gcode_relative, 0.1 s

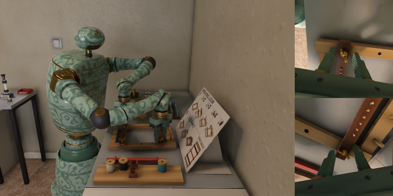R 598 -182 60, 0 0 -100, 53 85 0, 41. L 350 -32 60, 0 1 -100, 98 21 0, 41. Base. Camera 797 -1134 602, -26 91 -32, 96 27 1

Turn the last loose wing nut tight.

G4 P0
